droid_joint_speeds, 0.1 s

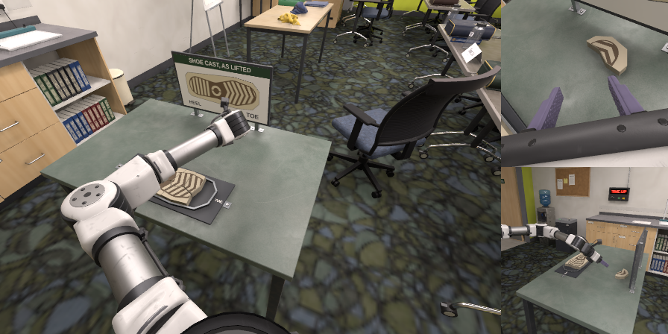R joints -42 85 91 95 143 75 -78, 937 -3 85, 73 24 -64, 30 -95 -1, 67. Torso joints 625. Base. Head -9 44. Camera 251 -13 581, 71 -11 -69, -16 -99 0

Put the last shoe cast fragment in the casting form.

[0.88, -0.02, 0.07, -1.07, 0.25, 0.24, -0.49, 0.39, -0.020, 0.000, 0.000, 0.00, 0.00, 0.00]
